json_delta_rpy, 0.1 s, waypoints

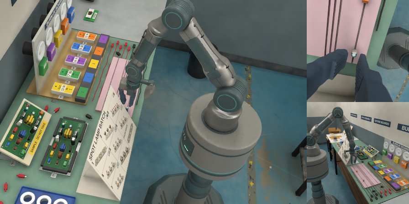R 387 -270 78, 0 0 -100, -90 43 0, 21. Base. Camera 771 1005 1523, -25 -64 -73, -96 22 15

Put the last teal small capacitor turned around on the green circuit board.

{"arm": {"position": {"x": -1.2, "y": 0.5, "z": -9.9}, "rotation": {"roll": 0.3, "pitch": 0.4, "yaw": 3.7}}, "base": {"forward": 0.5, "left": 0.8, "turn_left": 0.0}}
